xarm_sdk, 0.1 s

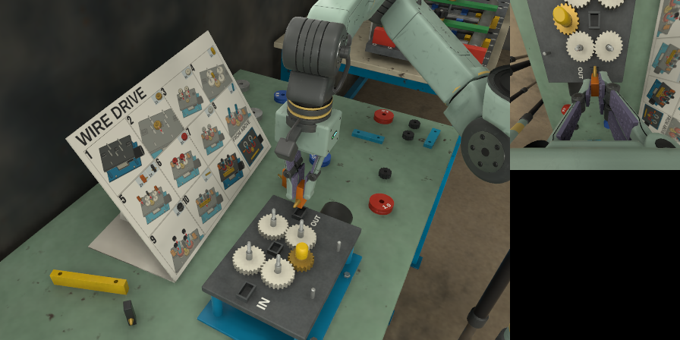R 501 195 970, 1 -1 -100, 100 -1 1, 11. Base. Camera 300 706 1467, 38 -66 -65, -87 -49 0
arm.set_servo_cartesian([501.1, 194.9, 969.9, 179.7, 0.5, 89.6])
arm.set_gripper_position(78)
base.move(0.0, 0.0, 0.0)

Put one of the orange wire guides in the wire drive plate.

arm.set_servo_cartesian([500.2, 197.4, 964.9, 179.8, 0.1, 90.0])
arm.set_gripper_position(2)
base.move(-0.1, -0.2, 0.0)
